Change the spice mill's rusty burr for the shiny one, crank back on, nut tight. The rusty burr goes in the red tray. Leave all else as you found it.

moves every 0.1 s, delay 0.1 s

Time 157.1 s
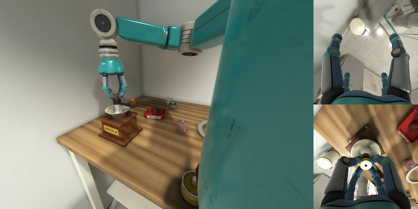C523 R460532346500600500582500443023t500482623i519500623m500519623r482500623e531485359 L384494156500600500552500585126t500573623i573500623m500427623r427500623e430451101 E441522

R501499500500556501500t500510495
R501498500500556500500r514500493
R501498500500556500500
R501498500500556500500
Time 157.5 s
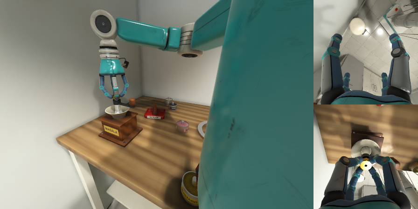C523 R460532346500600500524500403023t500482623i519500623m500519623r482500623e531486359 L384494156500600500552500585126t500573623i573500623m500427623r427500623e430451101 E441522

R501498499500556500500e500500500
R501498499500556501500
R501498499500556501500
R501498499500556500500
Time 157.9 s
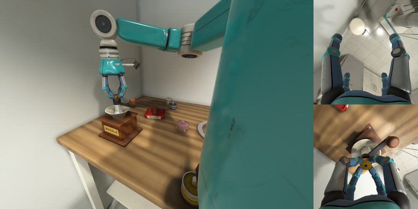C523 R460532346500600500445500416023t500482623i519500623m500519623r482500623e531487359 L384494156500600500552500585126t500573623i573500623m500427623r427500623e430451101 E441522

R501498499500556500500
R501498499500556500500
R501498499500556501500
R501498499500557501500e500501500
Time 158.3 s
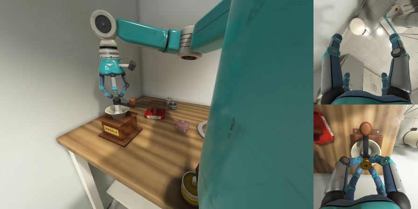C523 R460533346500600500401500484023t500482623i519500623m500519623r482500623e531489359 L384494156500600500552500585126t500573623i573500623m500427623r427500623e430451101 E441522

R501498499500556500500
R500498499500556500500
R500499499500556501500
R501499500500556501500
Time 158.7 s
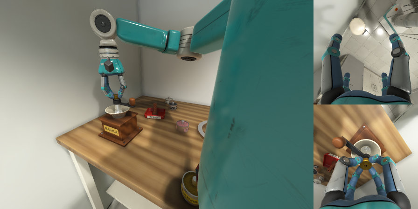C523 R460532346500600500422500562023t500482623i519500622m500519623r482500623e531489359 L384494156500600500552500585126t500573623i573500623m500427623r427500623e430451101 E441522

R501498500500556501500
R500498500500556500500e500501500
R500499500500556500500
R501498500500557501500
